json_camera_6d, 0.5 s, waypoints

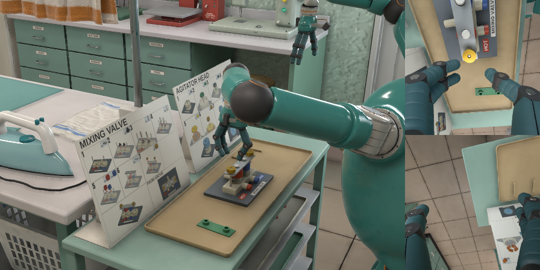R 370 -284 1841, -1 92 40, -61 32 -73, 126, tips 0 -75 146, 12 74 147, -12 74 147. L 86 52 1487, -2 91 42, 76 28 -58, 36, tips 0 27 145, 12 -26 147, -12 -26 147. Base. Camera 798, 0 -92 -40
{"right": {"position": [0.370, -0.284, 1.841], "rotation": [0.796, 0.247, -0.553, -0.606, 0.315, -0.730], "gripper": 0.126, "thumb": [0.000, -0.075, 0.146], "index": [0.012, 0.074, 0.147], "middle": [-0.012, 0.074, 0.147]}, "left": {"position": [0.086, 0.052, 1.487], "rotation": [0.644, -0.305, 0.702, 0.765, 0.283, -0.579], "gripper": 0.036, "thumb": [0.000, 0.027, 0.145], "index": [0.012, -0.026, 0.147], "middle": [-0.012, -0.026, 0.147]}, "base": [0.000, 0.000, 0.000]}

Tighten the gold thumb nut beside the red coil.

{"right": {"position": [0.369, -0.284, 1.841], "rotation": [0.796, 0.247, -0.553, -0.606, 0.316, -0.730], "gripper": 0.126, "thumb": [0.000, -0.075, 0.146], "index": [0.012, 0.074, 0.147], "middle": [-0.012, 0.074, 0.147]}, "left": {"position": [0.082, 0.037, 1.417], "rotation": [0.644, -0.304, 0.702, 0.765, 0.281, -0.580], "gripper": 0.037, "thumb": [0.000, 0.027, 0.145], "index": [0.012, -0.026, 0.147], "middle": [-0.012, -0.025, 0.147]}, "base": [0.000, -0.001, 0.000]}
